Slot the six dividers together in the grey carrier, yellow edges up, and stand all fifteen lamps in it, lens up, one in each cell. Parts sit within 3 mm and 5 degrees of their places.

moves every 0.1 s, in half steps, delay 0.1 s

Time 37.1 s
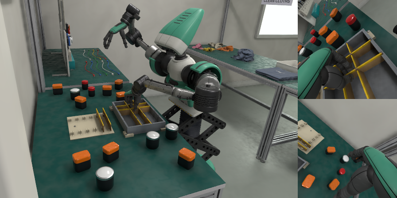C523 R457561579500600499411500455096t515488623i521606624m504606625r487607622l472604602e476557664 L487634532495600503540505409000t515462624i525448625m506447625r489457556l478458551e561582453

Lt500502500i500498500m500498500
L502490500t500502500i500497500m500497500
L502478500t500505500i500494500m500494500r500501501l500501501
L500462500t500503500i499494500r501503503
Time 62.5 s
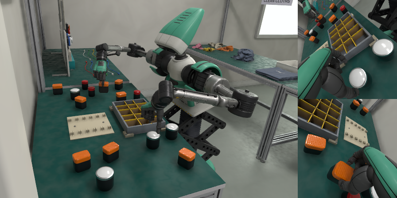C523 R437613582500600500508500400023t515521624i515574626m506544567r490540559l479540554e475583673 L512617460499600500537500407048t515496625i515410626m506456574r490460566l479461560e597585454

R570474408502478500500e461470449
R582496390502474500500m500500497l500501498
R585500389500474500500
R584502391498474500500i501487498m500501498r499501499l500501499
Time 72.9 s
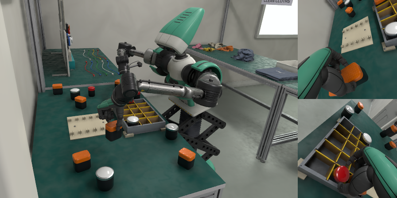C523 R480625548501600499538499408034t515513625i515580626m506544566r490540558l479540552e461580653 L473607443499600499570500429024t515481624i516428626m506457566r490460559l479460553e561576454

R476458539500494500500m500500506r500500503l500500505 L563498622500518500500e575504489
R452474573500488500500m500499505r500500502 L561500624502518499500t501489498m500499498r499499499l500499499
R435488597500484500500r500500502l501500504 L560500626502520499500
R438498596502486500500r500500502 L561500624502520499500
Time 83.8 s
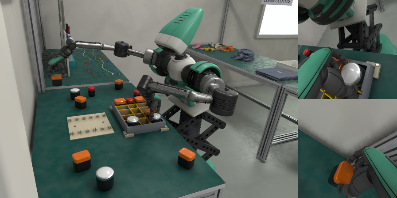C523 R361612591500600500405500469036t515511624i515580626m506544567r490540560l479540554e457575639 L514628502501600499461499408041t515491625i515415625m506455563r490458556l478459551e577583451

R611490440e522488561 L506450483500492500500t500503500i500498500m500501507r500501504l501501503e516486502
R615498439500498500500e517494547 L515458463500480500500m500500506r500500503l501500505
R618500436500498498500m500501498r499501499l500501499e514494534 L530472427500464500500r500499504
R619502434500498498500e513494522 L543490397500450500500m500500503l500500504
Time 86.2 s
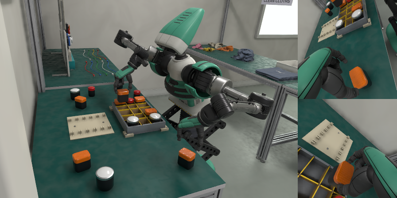C523 R472610531501600500408501462036t515511624i515580626m506545563r490542556l478542551e462556620 L544617430499600499573500432047t515496625i515411625m506457574r490460566l478461559e619591464

R501528502500500502500 L497548497t500498500i500503500
R501546502 L499558498t500493500i500509500
R500554500 L500548500t500489500i500512500
R500558500 L500532502t500489500i500511500
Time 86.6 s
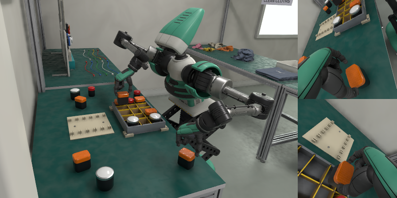C523 R472615531500600500408500462036t515511624i515580626m506545563r490542556l478542551e461558620 L543625430499600499573500432044t515494625i515414625m506457574r490460566l478461559e620592464

R500558500e495516488 L500516500t500497500i500501500
R500548500 Li501504500m500500499r500500499
R500536500t500509499i500491499r500501500 L500502500t501492499i501508499m500500497r500500497l501500498
R500522500t500503500i500497500r500501500 L500492500t501490499i501512499
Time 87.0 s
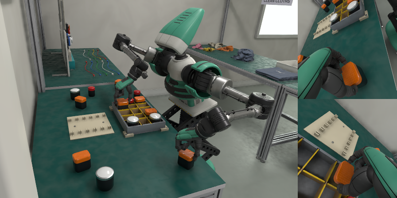C523 R472627531500600500408500462036t515511624i515580626m506545563r490542556l478542551e459563617 L543629430499600499573500432037t515490625i515419625m506457574r490460566l478461559e620592465

R500512500t500499500i500501500r500499500 L500478500m500500497r500500497l501500497
Rt500499500r500499500 L500454500t501488499i501513499m500500497r500500497
Rt500498500i500502500 L499430504m500500497r500500497l501500498
R501496502t500498500i500502500 L493404511500502500500m500500497r500500497l500500498
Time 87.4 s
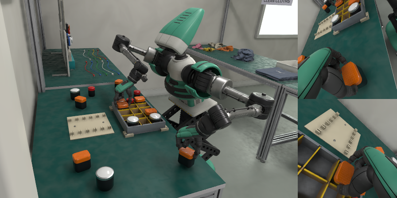C523 R472629531500600500408500462039t515510624i515582626m506545563r490542556l478542551e459563617 L543625430499600499573500432036t515490624i515420625m506457570r490460562l479461556e620591464

R501488502t500495500i500507500m500500502r500500501l500499501 L484394525500506500500t500487499m500500497r500500497l500500498
R500470500m500499506r500498503 L461422558500512500500
R496454501t500503500i500498500m500499511r500498510l501497509 L440466595500518500500m500500497r500499497l500499498
R483448504500494500500i500496500l501498508 L429494615500522500500
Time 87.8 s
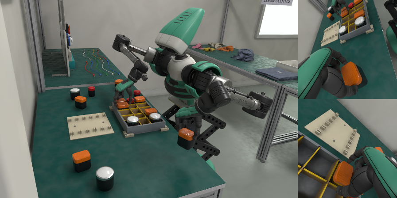C523 R472627531500600500408500462045t515506624i515588626m506544565r490541557l478541552e459562618 L540607435499600499571500429036t515489624i515420625m506456567r490460559l479461554e616589462

R463454509500486500500t501509500i501492500m500500503r500501504l501499504 L428500618502522500500
R425472519500476500500t500502500i500499500m500500502r500501502l500500502e497510571 L426500618502522500500m500499498r499499499l500499499
R393490526500466500500t500501500i500499500m500500501e497524588 L426500620502522500500
R375500531500458500500t500505499i500494499m499500500r499500500l501500500 L424500619500522500500
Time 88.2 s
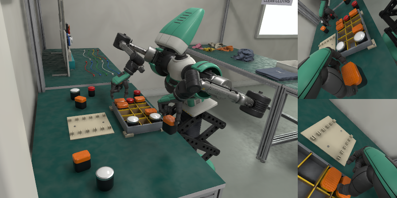C523 R461618534500600500413500451036t515512625i515582626m506543574r490540565l479539559e459563631 L524606461499600499557500418036t515489624i515420626m506456564r490459557l478459552e609586458

R373502531500456498500t500501500i500499500m499500500r500500501l500500501 L426502618502522500500m500499499r500498499l500499499
R375500531500456500500t500499500i500501500 L426500618501522502500e424478475
R376500530500456500500m500500501r500500501l500500501 L430502613501520502500e416472480
R375498531500456502500 L442510595501516502500e428476485
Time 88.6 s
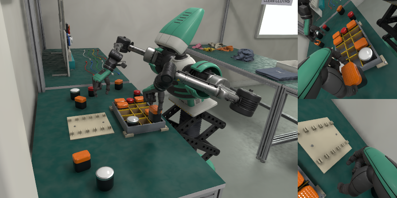C523 R436618539500600501431501427034t515513624i515581626m506543574r490540566l479539560e460570643 L509606484499600499544499410037t515489624i515420626m506455562r490457556l478458551e593582453

R377500530500458500500 L456520570502512500500e444486493
R397502525500464500500 L477516538
R424496517498472501500 L491504512
R461500509500484502500
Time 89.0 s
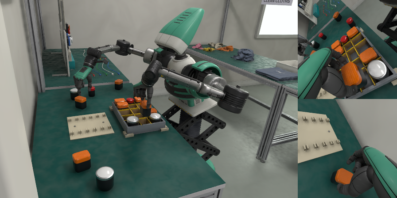C523 R413618545501600500453501412036t515512624i515582626m506543575r490540566l479539560e458576643 L501609496499600499538500407037t515489624i515420626m506455562r490457556l478458551e586580452

R486498505500494502500
hold
hold
hold
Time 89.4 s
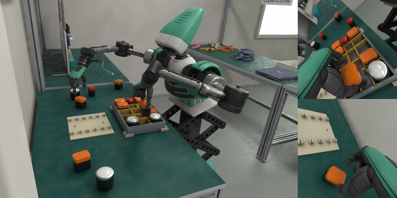C523 R410618546500600500457500410036t515512624i515582626m506543575r490540566l479539560e458576642 L501609496499600500538500407037t515489624i515420626m506455562r490457556l478458551e586580452

R500524498 L500512500502500500500
R502548499t500503500i500497500 L498524500502500499500
R502558500t500509500i500492500 L498542500
R500546500t500512500i500488500 L498552500
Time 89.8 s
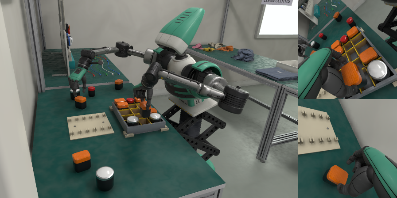C523 R410623545500600500457500410035t515512624i515581626m506543575r490540566l479539560e458578642 L501611496499600501538501408037t515489624i515420626m506455562r490457556l478458551e586581452

R500530500t500511500i500488500 L502560500
R500516500t500501499i500497499m500500499r500500499l500500499 L504558501
Rt501505499i501494499m500500497r500500497l500500498 L502548500
Rt501508498i501492498l501500497 L500536500t501491500i500509499
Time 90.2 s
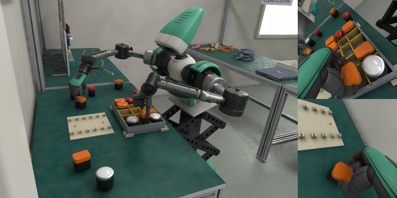C523 R410629545500600500457500410024t515519625i515574626m506543574r490540566l479539560e458581643 L501623496500600501538501407037t515489624i515420626m506455562r490457556l478458551e587584452

R500494500t501511498i501489498m501500497r500500497 L500522500t500497500i500503500
R502480500t501512498i501488498m501500497r500500497l501501497e502486500 L500512502t500501500i500499500
R502456500m500500497r500500497e502476499 Lt500501500
R502434500m500500497r500500497l500500498 Lt500502500i500498500
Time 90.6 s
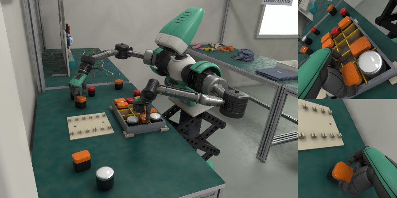C523 R410629545500600500457500410023t515520624i515573625m507543570r490540563l479539557e458580643 L501628496500600501538501407038t515490624i515420626m506455562r490457556l478458551e588585452

R506408499500502500500m500500497r500500497l500500498 L502494500t500502500i500497500
R517394496500504500500 L500486500t500505500i500493500m500501502r500501501l500501501
R555418485500514500500m500500497r500501497l500501498 L500470500t500504500m500501505r500501502l500500503
R595460474500524500500e510462509 L499456498500498500500t500501500i500497500m500501506r500502506l500501504
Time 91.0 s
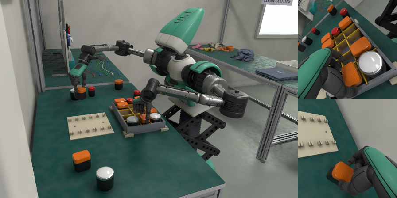C523 R411612545500600500455500410023t515520624i515573625m507543567r490540559l479540554e458574642 L501627496500600501538501407043t515493624i515416626m506455563r490457556l478458551e587585452

R619490467502530500500e511464505 L490452483500490500500t500501500i500497500m500500506r500501504l501502506
R622496466500532500500t500512498m500501498r500501498l500501498e509462490 L474456463500476500500m500500506r500503504
R622500464500532500500 L451474432500456500500m500500505r500502503l500501502e498488500
R622500464500532500500 L432490407500438500500r500501503l500500502e492490500
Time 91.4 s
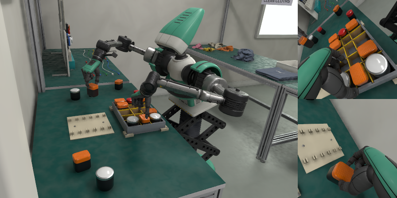C523 R432607539499600500440500420024t515520624i515573625m506544564r490541557l478541552e460567643 L498619493500600501545501411048t515496624i515411626m506456570r490460561l478460557e587584452

R622498466500532498500m500501499r499502499 L421500392498428500500m500500502e488492499
R622498466500534498500 L420502388498426501500e478494499
R622498466500534498500 L420500388498428501500r500499502e469490499
R624500464500532500500 L420500388498428501500l501501501
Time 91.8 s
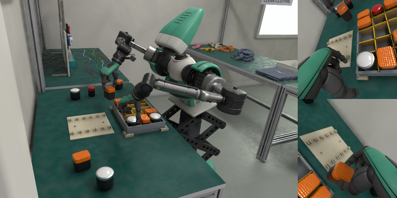C523 R457607532500600501424500435024t515520624i515573625m506545563r490543556l478542551e462558633 L484618473500600501580500440048t515496624i515410626m506456574r490461564l478460559e584582452

R624498464500532500500 L420500390498426501500
R619500467500530498500 L420502390498426501500
R597508472499526498500e533468413 L420500390498426501500
R569516480498518500500 L420500390496426499500e423478512
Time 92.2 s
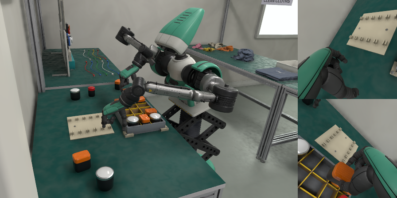C523 R481607526500600501411500454024t515520624i515573625m506545563r490543555l478542551e466550614 L468617451500600501599500485048t515496624i515410626m506456574r490460566l479461560e575580452

R535514490500510500500 L418500390496426499500e413478520
R513506499 L419498394496428501500e403482528
L433502410496438501500e406490531
L449500432496454501500e420494532
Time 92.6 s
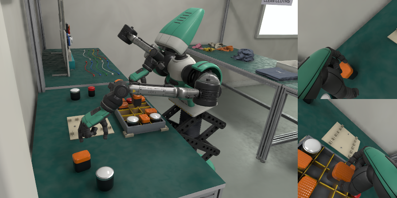C523 R491610523500600501408500462024t515520624i515573625m506545563r490543555l478542551e470547605 L452617429501600501594499535048t515496624i515410626m506456574r490460566l479461560e557576455

L473500460496474501500
hold
hold
hold
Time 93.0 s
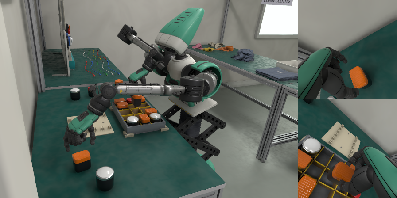C523 R491610523500600501408501462024t515520624i515573625m506545563r490543555l478542551e470547605 L445617420500600500584500554048t515496624i515410626m506456574r490460566l479461560e546575460

L500498500500500500500
hold
hold
R502510500498502500500 L500524500
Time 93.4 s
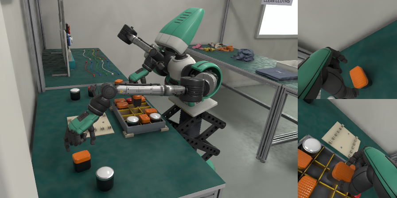C523 R491610523500600501408501462024t515520624i515573625m506545563r490543555l478542551e470547605 L445617420500600499584500554048t515496624i515410626m506456574r490460566l479461560e546575460

R503524503 L500548500t500498500i500502500
R503544503 L500558498t500492500i500507500
R500554500 L500546498t500489500i500511500
R500558500 L500530500t500489500i500511500
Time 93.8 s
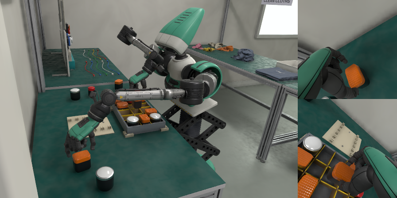C523 R491616524501600500407501462024t515520624i515573625m506545563r490543555l478542551e469550603 L445626419500600499584500554042t515492624i515414626m506456574r490460566l479461560e546579459

R500556500 L500516500t501500500i500501500
R502548500 L500506500t501496500i501503500m500501499r500500499l500500499
R500536500t501509499i501491499 L500502500t501492499i501508499m500500497r500500497l500500497
R500522500t500503500i500497500 L500490500t500490499i501510499l501500497
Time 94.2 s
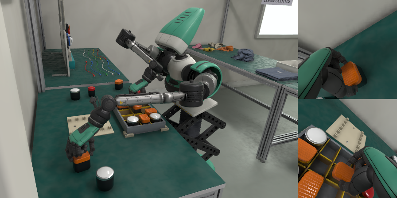C523 R491627524501600500407501462024t515520624i515573625m506545563r490543555l478542551e467554600 L445629419500600499584500554037t515489625i515418626m506456574r490460565l479461559e546580459

R500512500t500499500i500501500 L502476500t501488499i501512499m500500497r500500497
Rt500499500i500501500 L500452500t501487499i501512499m500500497r500500497l501499497
Rt500498500i500502500 L501432502m500500497e499470506
R500496500t500498500i500502500e506492501 L503406511t500487499m500500497r500500497e502460509
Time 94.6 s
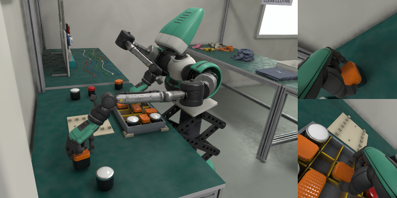C523 R491629523501600500407501463027t515518624i515574626m506545563r490543555l478542551e467554600 L445625419500600499584500554035t515488624i515419625m506456570r490460562l479461556e546579459

R500488500t500494500i500506500m500499502r500499501l500499501 L512394528m500500497r500500497l500500498e514454503
R502470500t500495500m500499505r500499502 L528420564500504500500e544466488
R501456504t501500500i500501500m500500506r500498506l501498505 L544464599500506500500m500500497r500499497l500500498e570478476
R489450512t500498500i500502500m500500506r500499504l501499504 L553496620500508498500e577490478
